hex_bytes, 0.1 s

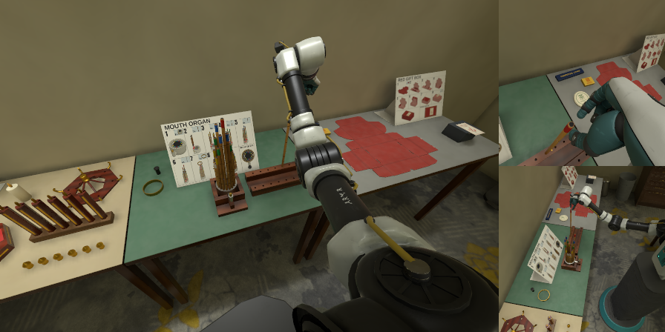R 171 352 729, -21 97 15, 57 0 82, 9, tips 15 29 124, 15 64 126, 7 43 74, -10 40 66, -22 39 59. Base. Head -32 44. Camera 762, 0 70 72, 100 0 0

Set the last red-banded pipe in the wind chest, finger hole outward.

7FE80E868800800800E73800800800800800800800800800800800800800800800800800800800800
